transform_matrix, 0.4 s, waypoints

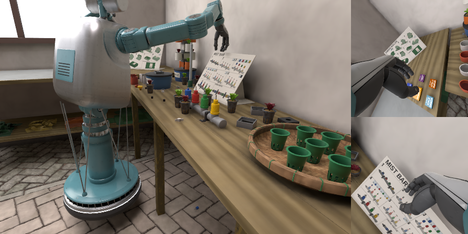R 594 -447 1040, -13 7 -99, 93 -33 -15, 34, tips 15 22 125, 24 71 126, 7 71 125. L 519 439 1112, 0 0 -100, -94 -34 0, 33, tips 15 -23 124, 24 -71 126, 6 -71 126. Base. Camera -590 -1048 1078, 74 58 -34, 62 -78 1
right matrix: 0.334 0.934 -0.129 0.594 0.942 -0.327 0.070 -0.447 0.023 -0.145 -0.989 1.040; gripper: 0.034; thumb: 0.015 0.022 0.125; index: 0.024 0.071 0.126; middle: 0.007 0.071 0.125
left matrix: 0.344 -0.939 -0.001 0.519 -0.939 -0.344 0.002 0.439 -0.002 0.000 -1.000 1.112; gripper: 0.033; thumb: 0.015 -0.023 0.124; index: 0.024 -0.071 0.126; middle: 0.006 -0.071 0.126
base: 0.000 0.000 0.000

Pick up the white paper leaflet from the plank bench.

right matrix: 0.500 0.853 -0.150 0.620 0.866 -0.492 0.086 -0.512 0.000 -0.174 -0.985 1.065
left matrix: 0.345 -0.938 0.000 0.519 -0.938 -0.345 0.000 0.439 0.000 0.000 -1.000 1.112; gripper: 0.034; thumb: 0.016 -0.023 0.124
